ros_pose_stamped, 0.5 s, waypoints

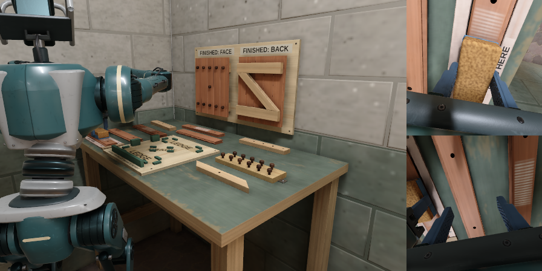R 574 -172 113, 0 1 -100, 50 -87 -1, 72. L 508 -45 42, 1 0 -100, -50 87 0, 51. Base. Camera -855 -307 361, 95 -18 -26, -19 -98 -1
right_pose: {position: {x: 0.5742, y: -0.1718, z: 0.1131}, orientation: {x: -0.966, y: -0.259, z: 0.001, w: 0.004}}
right_gripper: {position: 0.0722}
left_pose: {position: {x: 0.5084, y: -0.0447, z: 0.0418}, orientation: {x: -0.259, y: 0.966, z: 0.000, w: 0.004}}
left_gripper: {position: 0.0509}
base: {forward: 0.0000, left: 0.0000, turn_left: 0.000}

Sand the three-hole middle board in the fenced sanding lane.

right_pose: {position: {x: 0.5751, y: -0.1717, z: 0.1123}, orientation: {x: -0.966, y: -0.259, z: 0.001, w: 0.004}}
left_pose: {position: {x: 0.4877, y: -0.0549, z: 0.0328}, orientation: {x: -0.260, y: 0.966, z: 0.002, w: 0.002}}
left_gripper: {position: 0.0411}
base: {forward: 0.0003, left: 0.0002, turn_left: 0.001}
